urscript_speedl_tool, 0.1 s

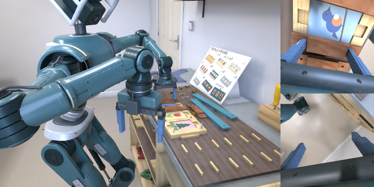R -8 321 518, 0 100 0, 89 0 -45, 110. L 127 463 1088, 1 100 0, -98 1 -22, 96. Base. Camera 515, -1 36 93, 100 2 0

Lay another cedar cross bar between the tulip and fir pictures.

speedl(in_tool([0.000, 0.000, 0.000, 0.00, 0.00, 0.00]), a=5) # right
rq_move(0) # right
speedl(in_tool([-0.008, 0.005, -0.080, 0.00, 0.00, 0.00]), a=5) # left
rq_move(34) # left
set_base([0.000, 0.000, 0.00])
